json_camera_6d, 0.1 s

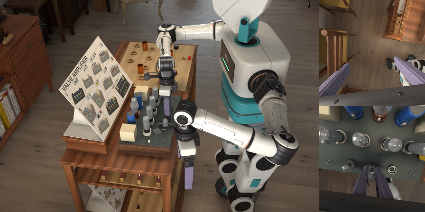R 39 21 1701, 4 76 65, 18 -65 74, 19. L 86 215 1259, 4 76 65, -13 -64 76, 128. Base. Camera 1233, -4 -76 -65
{"right": {"position": [0.039, 0.021, 1.701], "rotation": [-0.983, -0.087, 0.162, 0.180, -0.646, 0.742], "gripper": 0.019}, "left": {"position": [0.086, 0.215, 1.259], "rotation": [-0.991, 0.113, -0.069, -0.126, -0.642, 0.756], "gripper": 0.128}, "base": [0.000, 0.000, 0.000]}

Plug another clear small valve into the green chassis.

{"right": {"position": [0.039, 0.029, 1.707], "rotation": [-0.983, -0.089, 0.161, 0.180, -0.645, 0.743], "gripper": 0.000}, "left": {"position": [0.086, 0.215, 1.259], "rotation": [-0.991, 0.113, -0.069, -0.125, -0.642, 0.756], "gripper": 0.128}, "base": [0.000, 0.000, 0.000]}
